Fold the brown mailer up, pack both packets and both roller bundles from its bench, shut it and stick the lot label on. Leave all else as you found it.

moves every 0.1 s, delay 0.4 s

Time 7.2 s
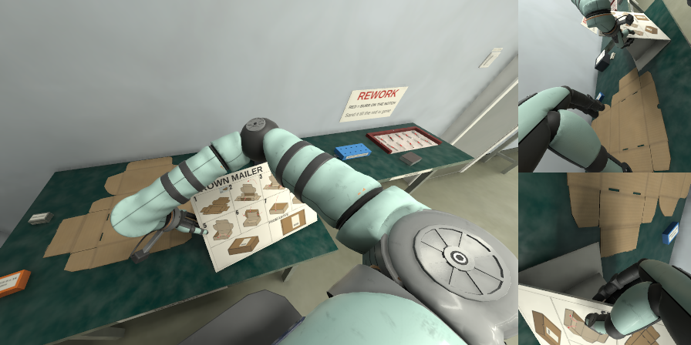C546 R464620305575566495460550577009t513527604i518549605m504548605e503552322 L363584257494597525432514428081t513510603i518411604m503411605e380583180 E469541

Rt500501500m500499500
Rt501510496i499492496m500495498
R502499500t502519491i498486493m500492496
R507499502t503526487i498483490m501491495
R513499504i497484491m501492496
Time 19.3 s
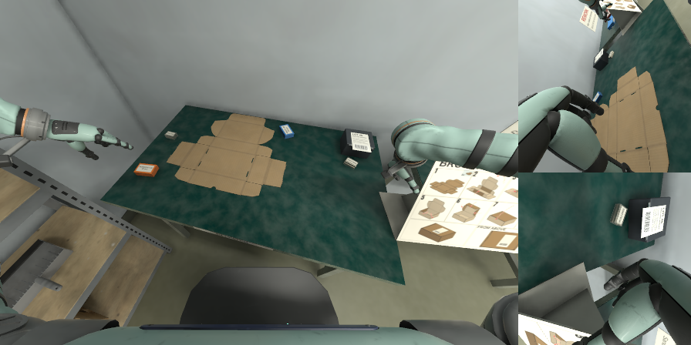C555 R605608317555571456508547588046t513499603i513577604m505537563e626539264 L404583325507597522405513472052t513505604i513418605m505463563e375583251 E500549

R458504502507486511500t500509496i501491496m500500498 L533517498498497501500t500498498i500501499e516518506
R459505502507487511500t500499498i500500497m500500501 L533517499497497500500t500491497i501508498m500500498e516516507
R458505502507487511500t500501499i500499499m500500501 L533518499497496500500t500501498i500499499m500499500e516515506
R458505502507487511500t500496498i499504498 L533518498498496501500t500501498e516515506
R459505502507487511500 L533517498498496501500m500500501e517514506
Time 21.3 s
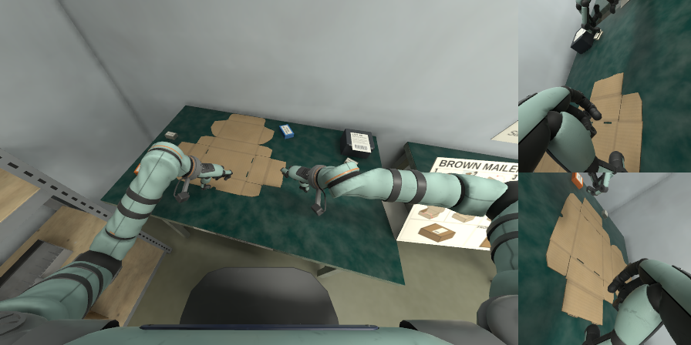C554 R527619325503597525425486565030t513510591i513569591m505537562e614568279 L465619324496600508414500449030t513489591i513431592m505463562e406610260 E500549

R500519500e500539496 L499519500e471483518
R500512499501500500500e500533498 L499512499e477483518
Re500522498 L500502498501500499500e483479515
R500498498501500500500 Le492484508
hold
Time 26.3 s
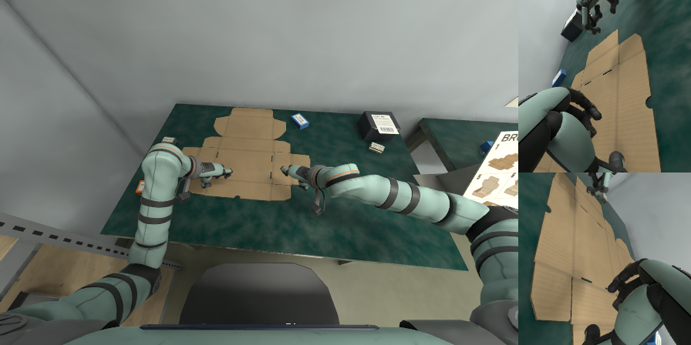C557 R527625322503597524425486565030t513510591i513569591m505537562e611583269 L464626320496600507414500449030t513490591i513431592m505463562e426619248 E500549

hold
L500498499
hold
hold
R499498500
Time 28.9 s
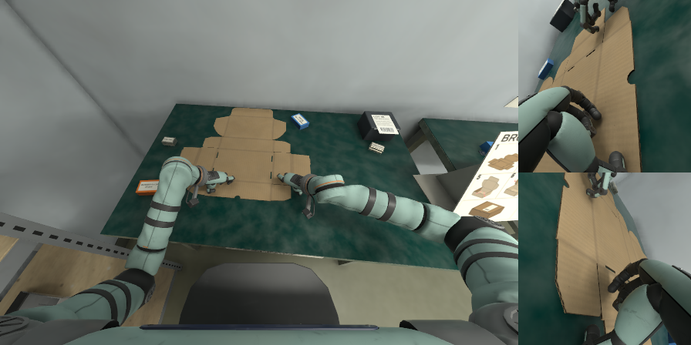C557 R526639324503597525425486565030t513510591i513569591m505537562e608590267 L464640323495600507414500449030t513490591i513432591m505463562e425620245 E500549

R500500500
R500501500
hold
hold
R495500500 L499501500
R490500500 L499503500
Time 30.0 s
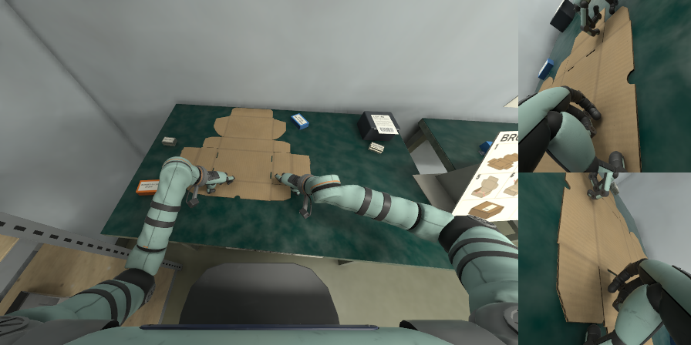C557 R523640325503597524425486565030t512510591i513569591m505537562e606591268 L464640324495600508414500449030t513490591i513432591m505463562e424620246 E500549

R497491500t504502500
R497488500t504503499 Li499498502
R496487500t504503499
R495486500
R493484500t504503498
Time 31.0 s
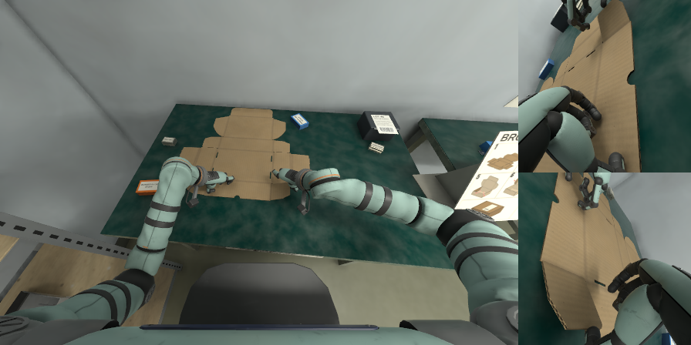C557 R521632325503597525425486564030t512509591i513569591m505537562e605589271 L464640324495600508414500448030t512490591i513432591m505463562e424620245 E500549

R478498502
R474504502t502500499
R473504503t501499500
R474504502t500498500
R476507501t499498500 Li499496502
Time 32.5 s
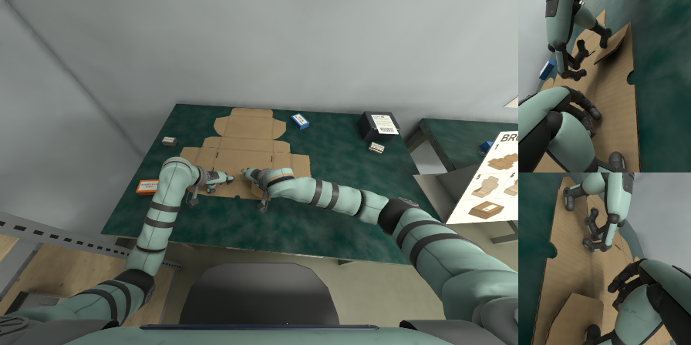C557 R494637328503597524425486565030t513510591i513569591m505537562e581598281 L464640324496600508414501449030t513490591i513432591m505463562e425620245 E500549

Rt502498500 L479480507504499499500i500502499e490497503
L463487512507499498500i501504499e483497497
L455492515510500497500i501504499e481496495
L452495516510500497500e481496494
Rt502498500 L456501512507500498500e484496495
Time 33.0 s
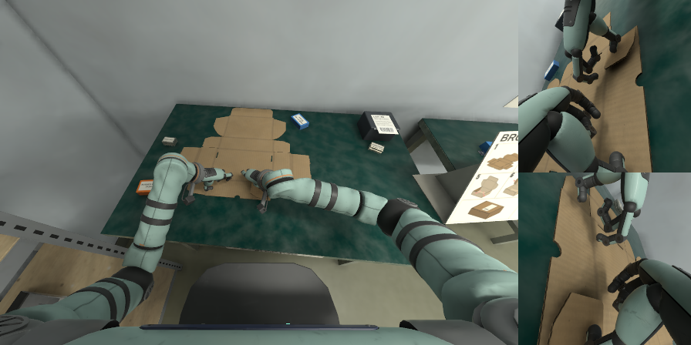C557 R494637328503597524425487565029t512511590i513569591m505537562e581598281 L461635325496599510414502449032t513490591i512427593m505463562e424619247 E500549

L465505508504500499500e488497496
Rt503498500 L480503504502499500500
hold
hold
hold
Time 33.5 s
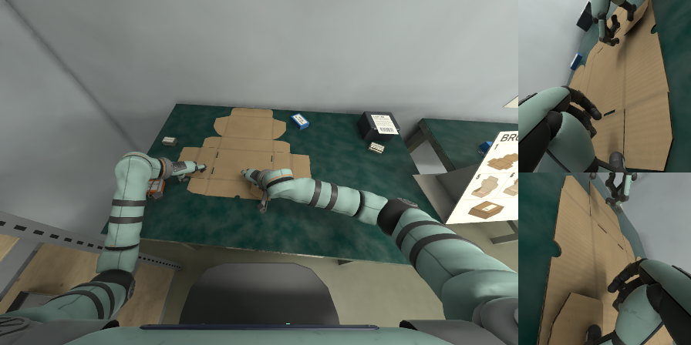C557 R494637328504597524425487565029t512510590i513569591m505537562e581598281 L438633332501597524415513449030t513490591i513431592m505463562e414617245 E500549

Rt503497500 L500499499
L500501499
L501509500
L502516500
L503514499
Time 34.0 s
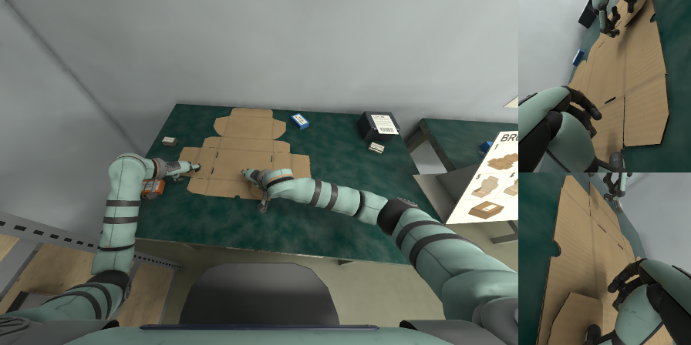C557 R494637328504597524425487565029t512510590i513569591m505537562e581598281 L435633333501597525415514449030t513490591i513431592m505463562e412617244 E500549

L503508499
L505503499
Rt503498501 L507500499
L509500500
L509500500
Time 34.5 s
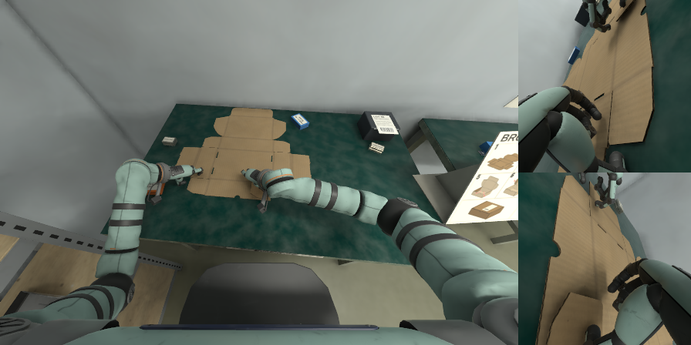C557 R494637328504597524425487565030t512510591i513569591m505537562e581598281 L435639333501597525415514449030t513490591i513431592m505463562e414618243 E500549

hold
L504499500
L503496500e504501501
Rt504498500 L503492500t503498500
L504488500
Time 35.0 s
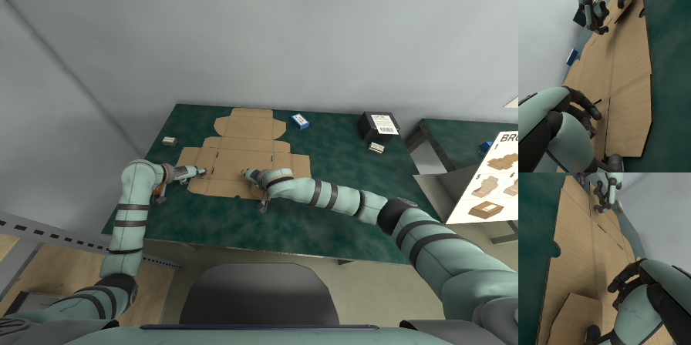C557 R494637328504597524425487565030t512510591i513569591m505537562e581598281 L439640333500597525415513449032t511491591i513431592m505463562e416618243 E500549

Rt504498500 L504487500t503497499
L505486499
L507485499
R501505499501501501500 L510483499t504497498
L512482499t504496498
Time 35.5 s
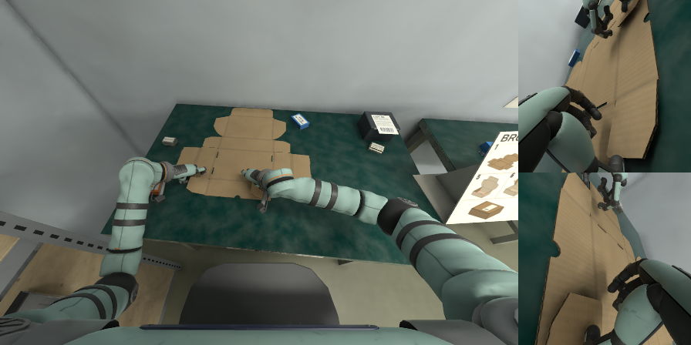C557 R494637328504597524425487565030t513510591i513569591m505537562e581598281 L439636333500597525415514449032t511492592i513431592m505463562e416618243 E500549

L515482499
L518485499t504497498e506501507
R501504500t505498500 L520491499t503499499e511503505
L522498499
L526504498
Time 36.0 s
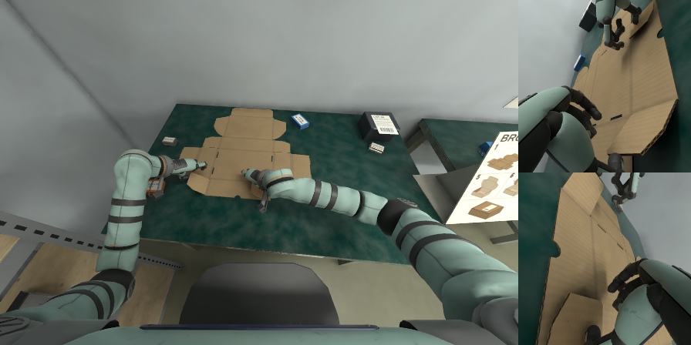C557 R494637328504597524425487565030t512510591i513569591m505537562e581598281 L442628332500597525415514449029t513489591i513431592m505463562e414617245 E500549

L527504498t501501500
L525504497t500502500
L524507497t499503500
L522510498
L519512498t499502500e502501497
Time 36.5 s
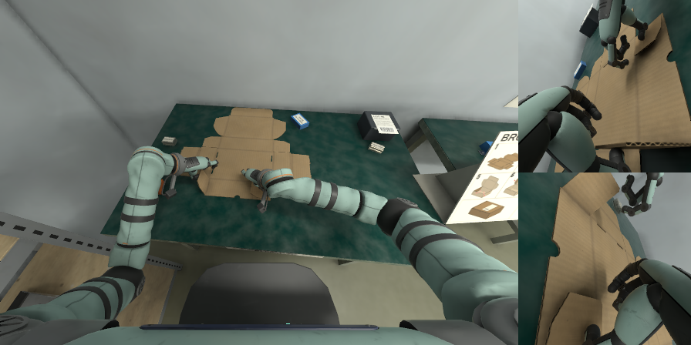C557 R494637328504597524425487565030t513510591i513569591m505537562e581598281 L455626331500597525415514449028t515487590i513431592m505463562e420618247 E500549

L514514498t499502500
L508516498
L504515499t499501499
L501512500
Rt503498500 L500508500
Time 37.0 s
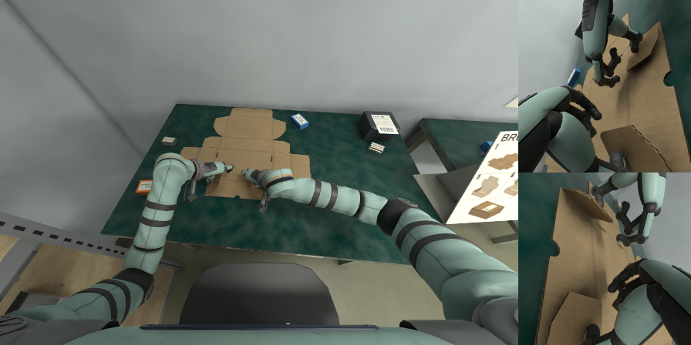C557 R494637328504597524425487565030t513510591i513569591m505537562e581598281 L466632330500597525415514449030t514490591i513431592m505463562e424620246 E500549

R501502501 L499503500
R505491507 L497495506t500501500
R511479516 L494485512
R518475524 L494479515499500500500
R523480530t498500500 L496479517498500501500
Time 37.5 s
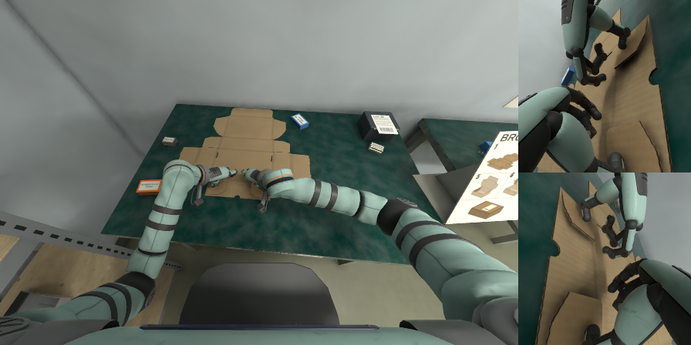C557 R494637328504597524425487565030t513510591i513569591m505537562e581598281 L467637330500597525415514449030t512490590i513431592m505463562e425621244 E500549

R527487536t497501500 L499482522495501502500
R530491541 L502486527493501502500e505483540
R531493544 L503491531492500502500e509481541
R531494543 L504494531492500503500e510479539
R529497539 L504499527494500503500t500499500
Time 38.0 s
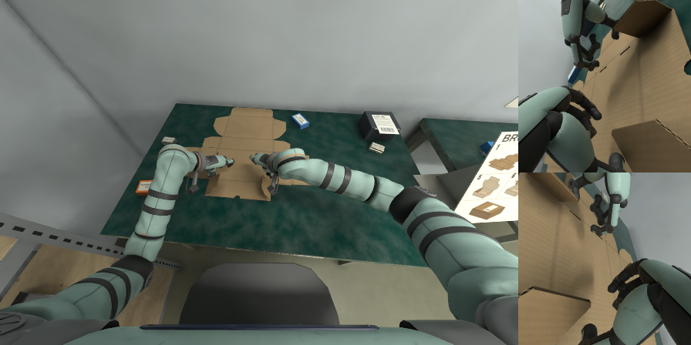C557 R504628342503597525425486565031t515509591i513569591m505537562e587588286 L465629339499598520415510449031t513490591i513431592m505463562e423615257 E500549

R527501535 L503504522497500501500
R525506528 L502509519
R522510523 L502511518
R521513521 L502512517
R519512519 L501511516
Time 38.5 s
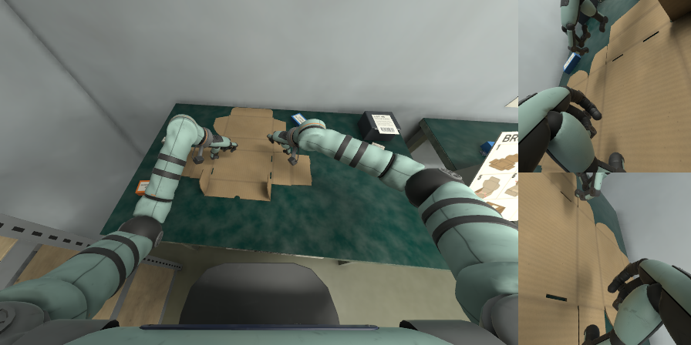C557 R519627363503597524425486565030t513509591i513569591m505537562e590579289 L466628353495600508414500449030t512490591i513431592m505463562e426607272 E500549

R512507511 L500506509
L500500502
hold
hold
hold
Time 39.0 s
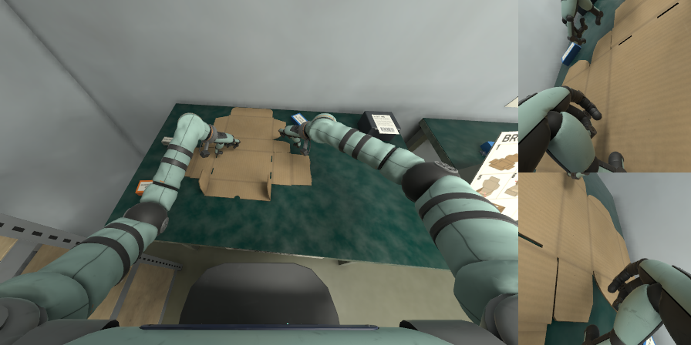C557 R530633376503597524425486565030t513509591i513569591m505537562e587577291 L467634363496600508414500448030t512490591i513431592m505463562e430601280 E500549

hold
hold
R499499498
hold
hold
hold
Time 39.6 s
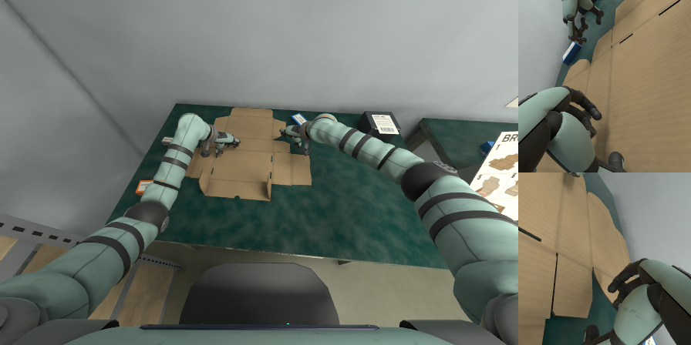C557 R531633376503597525425486565030t513509591i513569591m505537562e588577292 L467634363495600508414500448030t512490591i513431592m505463562e430601280 E500549

R499508498 L499505499
R497517498 L499512498
R496514498 L500512498
R496508499 L500509499
R494503499 L500505499
R492501498 L500503499
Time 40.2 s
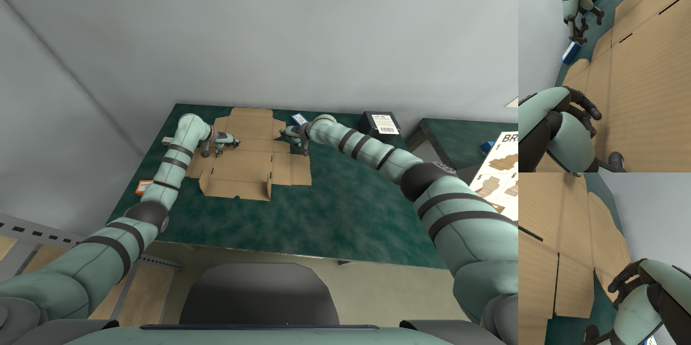C557 R530636375503597525425486565030t513509591i513569591m505537562e586579291 L467636363496600508414500448030t512490591i513431592m505463562e431602279 E500549

R492501499 L500503499
R492501500t501500500
R494501500 Lt501501500
R496500500t503501499
R497496500t504502499
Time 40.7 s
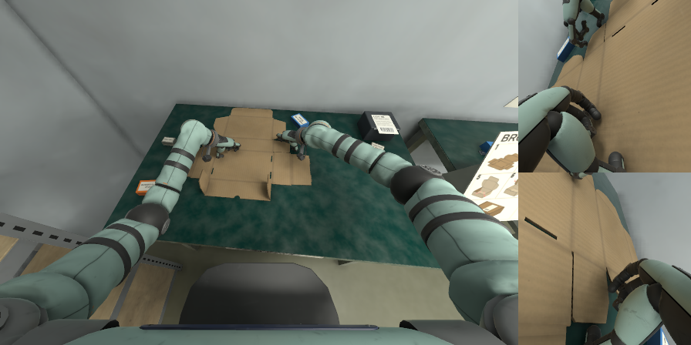C557 R528639376503597525425486565030t512510591i513569591m505537562e583580292 L467640363496600508414501448030t512490591i513431591m505463562e431602280 E500549

R497492500 L499503499
R496488500t504502499
R495486500t504502499
R494485499t505502499
R493484499 Lt501500500i500498501
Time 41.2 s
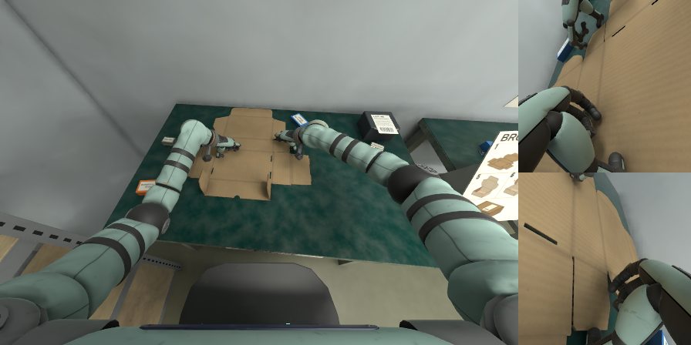C557 R526639376504597525425486565031t511509591i513569591m505537562e582580293 L467640363495600508414500448030t512490591i513432591m505463562e431602280 E500549

R490482500
R488481500
R485482500t505501499
R483485501e491491507
R480491501 Li500497501
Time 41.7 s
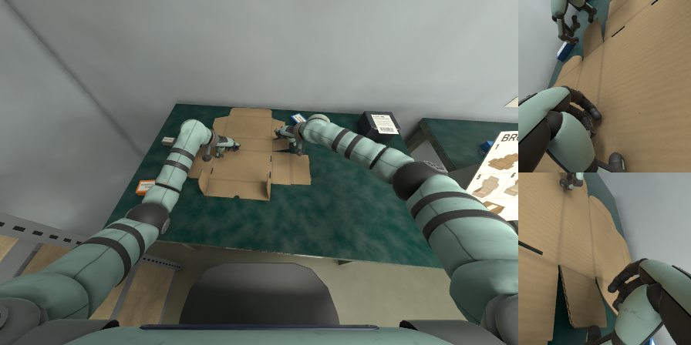C557 R525633376503597525425486565029t512510591i513569591m505537562e584578293 L466640363495600508414500448030t512490591i513432591m505463562e431602280 E500549

R477498501t503499500 Lt502500500
R474504501t503499500 L500503499499500500500
R473505503
R474505502t500499500
R476507501t499499500 Li499498501
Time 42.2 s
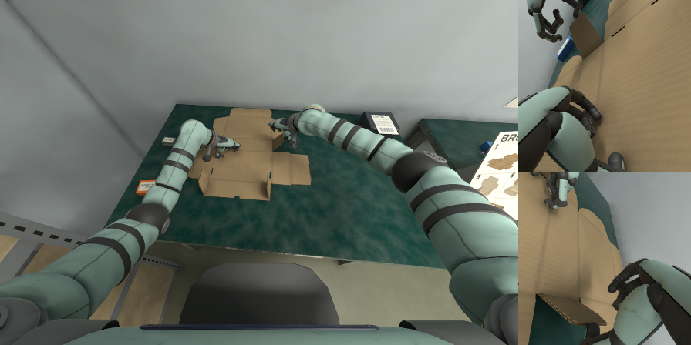C557 R518625377504597525425486565029t514511590i513569591m505537562e581574297 L467640364495600508414500448030t512490591i513432591m505463562e431602280 E500549

R479509501t498499500
R481513501 Li499498502
R486515501 Li499498502
R491516501t499501499
R496514500
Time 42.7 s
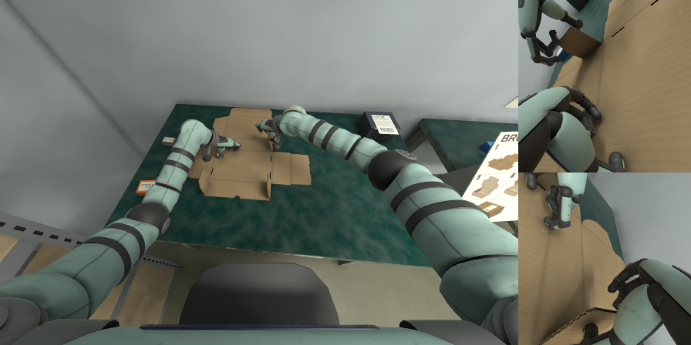C557 R505628378503597525425486565031t515509591i513569591m505537563e569576299 L467640363495600508414500449030t513490591i513431591m505463562e431602280 E500549

R499511499
R500507499t499500500
R501505499t499499500 L500501499
L500491500t501501500
L497481503500500500500t499500500i499498501
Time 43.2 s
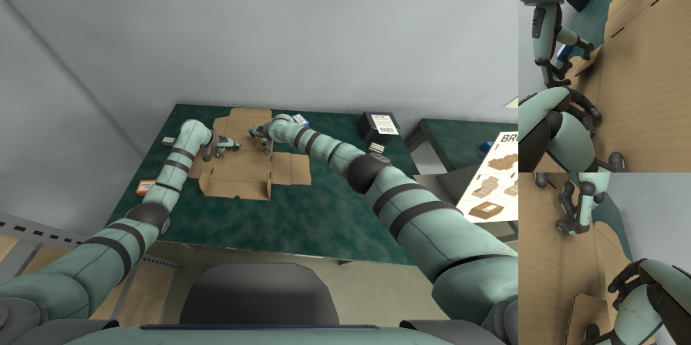C557 R498636379503597525425486565029t514510591i513569591m505537563e559578298 L467640363496600508414501449030t513490591i513432591m505463562e431602280 E500549

Rt501498500 L487481512503500500500i500501499
L477487520505500499500
Rt501498500 L470492525506500498500
Rt501497500 L466495528507499497500
L466496529508499498500i500501500
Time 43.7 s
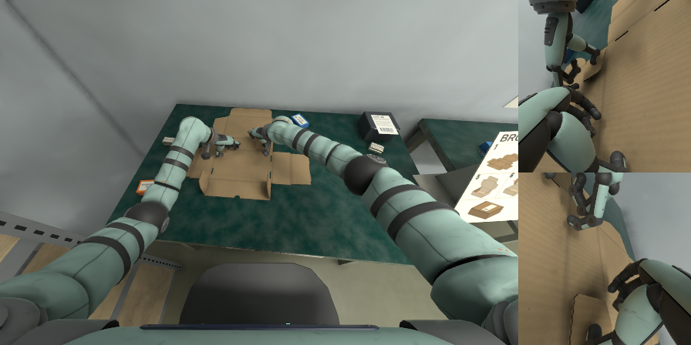C557 R498638379504597524425486565029t512511590i513569591m505537563e558579299 L466636364496600508414501448031t514490591i512429593m505463562e430601281 E500549

L466497528508499498500
L468501520506500499500
Rt501497500 L472504511503500500500
L484503504
hold
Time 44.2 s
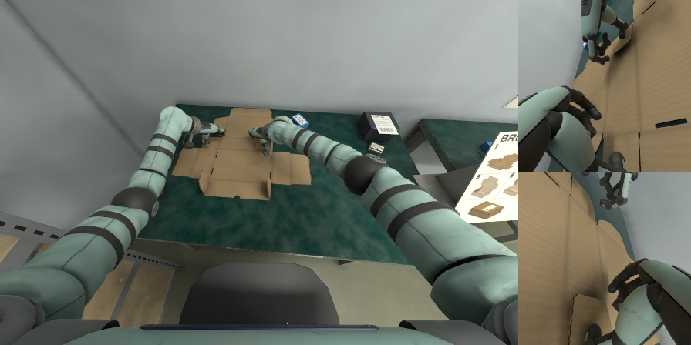C557 R498637379504597524425487565029t512511590i513569591m505537563e558579298 L448632379500598521415511449030t513490591i513431592m505463562e425591289 E500549

hold
Rt502497501 L501499500
hold
hold
hold
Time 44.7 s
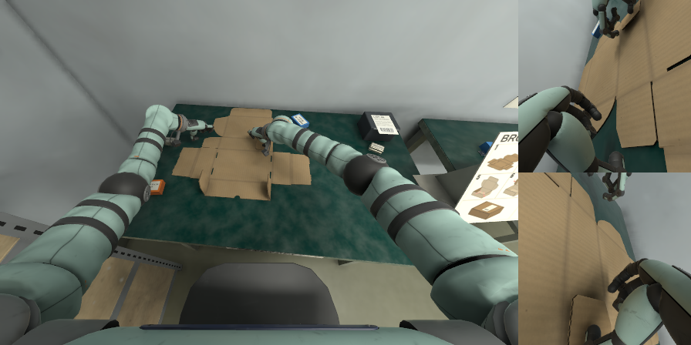C557 R498637379504597524425487565030t512510591i513569591m505537563e558579298 L439633384501597525415514449030t513490591i513431592m505463562e423586292 E500549

L501499499
Rt502498500 L501504499
L500513498500499500500
L501516498
L503512498
L505505499
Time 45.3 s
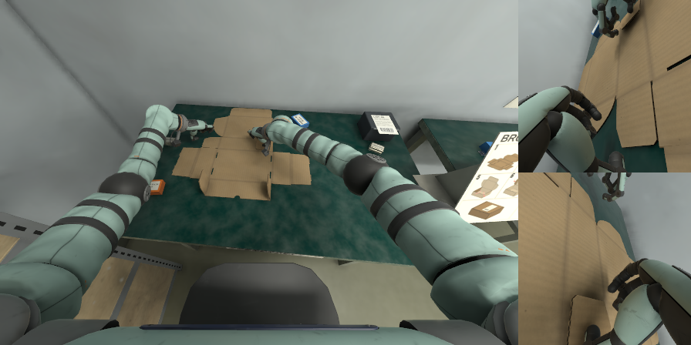C557 R498637379504597524425487565030t513510591i513569591m505537563e558579298 L439634384501597525415514449030t513490591i513431592m505463562e423586292 E500549

L507500499
L508500498
L508500499
L507500499
Lt501500500
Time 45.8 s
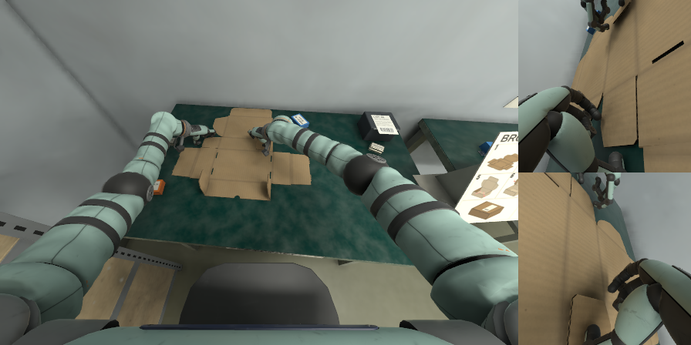C557 R498637379504597524425487565030t513510591i513569591m505537563e558579298 L440640384500597525416514448030t513490591i513432592m505463562e425586292 E500549

L504498499
L504493499t503499500
L503489500
L503488499t504498499
L505487499
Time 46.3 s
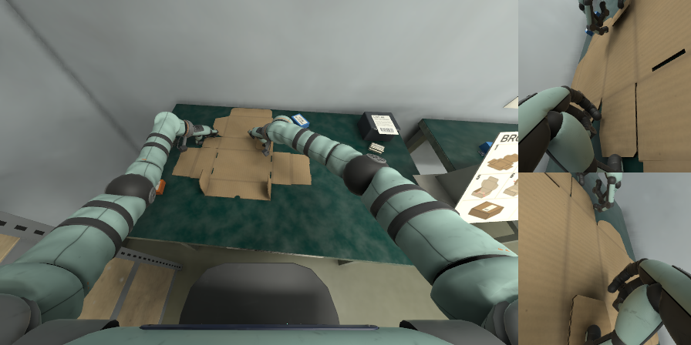C557 R498637379504597524425487565030t512510591i513569591m505537563e558579299 L442640383500597525415513448031t511491591i513432592m505463562e426588292 E500549

L506486499t504497499
L508484499
Rt503498501 L511482499t505497499
L514482499t505497498
L516484499
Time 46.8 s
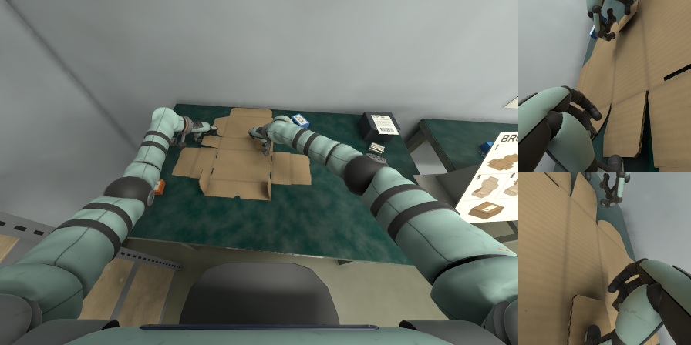C557 R498637379504597524425487565030t512510591i513569591m505537563e558579298 L443634383500597525415513448031t511491591i513432592m505463562e425589290 E500549

L518489499t504499499
L521496498
L524502498
L527506498t502501500
L527504498
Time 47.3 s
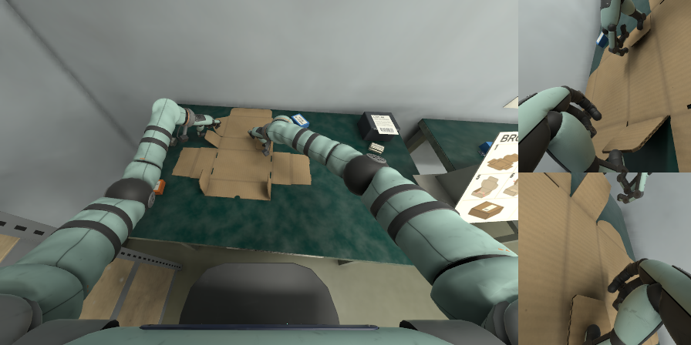C557 R498637379504597524425487565030t513510591i513569591m505537563e558579299 L448626383500597525415513448028t514488590i513432592m505463562e425590290 E500549

L525506498t499502500
Rt502497500 L523509498t498502500
L521511498
L517513498
L512515499t499501499
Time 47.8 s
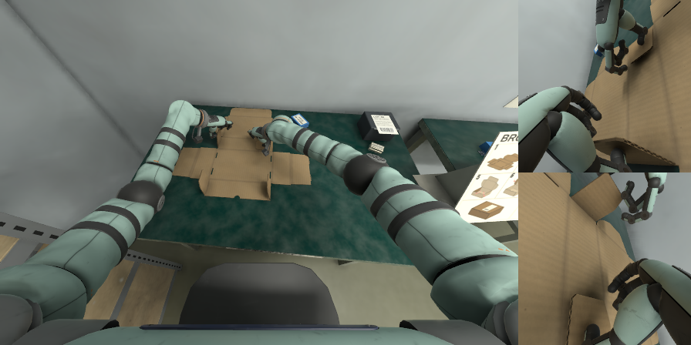C557 R498637379504597524425487565030t513510591i513569591m505537563e558579298 L461627382500597525416513448029t516489590i513432592m505463562e430592289 E500549

L507516499
L503513499t499500499
L500510499
L500506499
R503498495t501497500 L498499497t499501500
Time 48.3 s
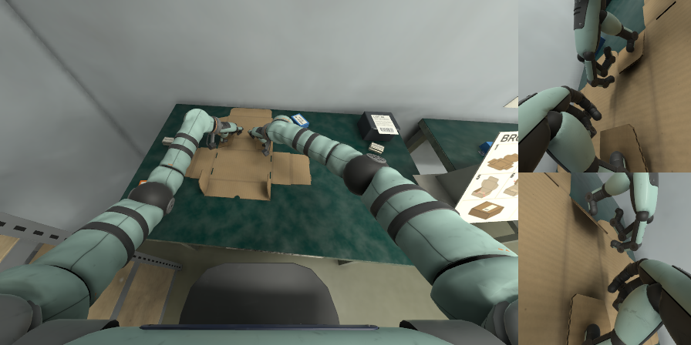C557 R498637379504597524425487565030t513510591i513569591m505537563e558579298 L470635381500597525416514448030t514490591i513432592m505463562e435593289 E500549

R506486488500499500500 L494488492
R507476479 L491479486t500502500e481512489
R507475468501499501500 L490477480
R508481458 L490482474
R508487452t499502500 L490486468
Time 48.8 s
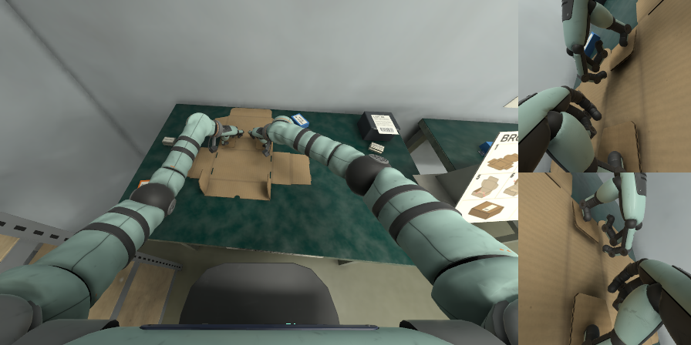C557 R498637377504597524425487565031t514509591i513569591m505537563e559579298 L470637380500597525416513448030t512489590i513432592m505463562e436593288 E500549

R513492457e532505486 L490491465t501500500
R524495468e533500486 L491494464
R536498479e536496484 L494496469498498499500
R546499489e538492483 L498497477496495499500
R552500494e538488482 L502500486493493499500
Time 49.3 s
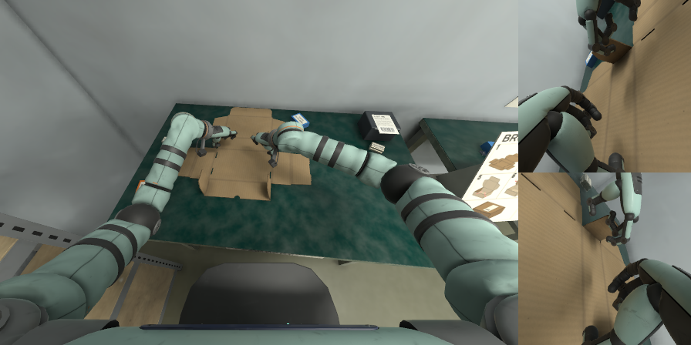C557 R502627358503597525424485564031t514509591i513569591m505537563e579581293 L464628367500597525416514448031t512490591i513432592m505463562e426602279 E500549

R553501496e536485481 L505502494492491499500
R549502497 L507502498491490499500
R545505497 L508502499491490499500
R538510496 L507502499491490499500
R531515496 L507503499491489499500
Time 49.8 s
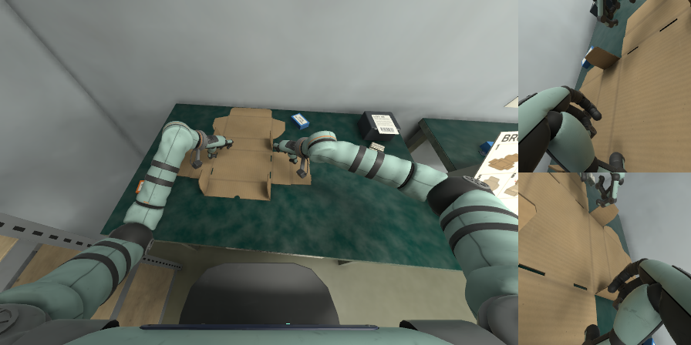C557 R528627350503597525424485564030t513510591i513569591m505537563e604577282 L463627354500599517422510439031t513490591i513432592m505463562e422609269 E500549

R520513498 L506502499493492500500
R508506499 L503500499497496500500
R501500499
hold
hold
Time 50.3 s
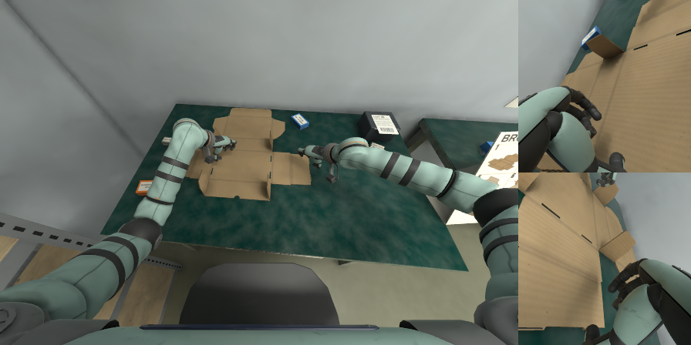C557 R546632349503597525424486564030t513510591i513569591m505537563e613573274 L467629354500600502434501425031t513490591i513432592m505463562e426608272 E500549

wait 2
Lt500501503i500497504m500500504
Lt503506509i501491510m500499517
Lt500513512i502484512m499481535
Lt498517510i504484508m498454538
R500499499 Lt499513505i505490503m499454526
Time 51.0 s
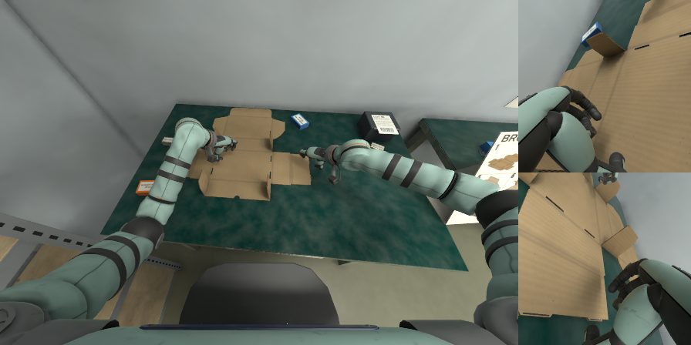C557 R547633349503597525424486564030t513510591i513569591m505537563e613573273 L467630354500600500435500424031t513490591i513431592m505463562e427608272 E500549

Lt500508500m500464508
Lt500503499m500483500
hold
hold
R498508499 L499507499t500498501i500502501m500502500
